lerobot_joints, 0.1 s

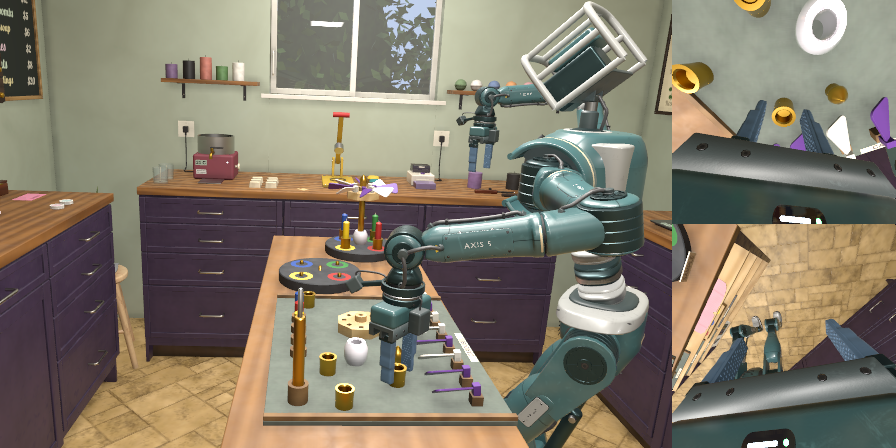R joints -22 128 34 112 -55 83 -141, 383 -291 1139, 0 0 -100, 0 -100 0, 110. L joints 90 127 -102 103 87 -79 -27, 141 623 915, -1 0 -100, -8 -100 0, 48. Torso joints 416. Base. Camera -249 1377 1368, 56 -80 -24, -81 -58 4
{"right_j1.pos": -21.6, "right_j2.pos": 128.2, "right_j3.pos": 34.5, "right_j4.pos": 112.3, "right_j5.pos": -54.8, "right_j6.pos": 83.3, "right_j7.pos": -141.2, "right_grip.pos": 100, "left_j1.pos": 90.3, "left_j2.pos": 126.6, "left_j3.pos": -102.4, "left_j4.pos": 103.4, "left_j5.pos": 86.5, "left_j6.pos": -78.7, "left_j7.pos": -27.3, "left_grip.pos": 44, "t1.pos": 415.5, "forward.pos": 0.0, "left.pos": 0.0, "turn_left.pos": 0.0}

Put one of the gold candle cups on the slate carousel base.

{"right_j1.pos": -21.6, "right_j2.pos": 128.2, "right_j3.pos": 34.5, "right_j4.pos": 112.3, "right_j5.pos": -54.7, "right_j6.pos": 83.3, "right_j7.pos": -141.2, "right_grip.pos": 100, "left_j1.pos": 90.1, "left_j2.pos": 126.6, "left_j3.pos": -102.3, "left_j4.pos": 103.4, "left_j5.pos": 86.6, "left_j6.pos": -78.7, "left_j7.pos": -27.3, "left_grip.pos": 8, "t1.pos": 415.1, "forward.pos": -0.3, "left.pos": 0.1, "turn_left.pos": 0.0}
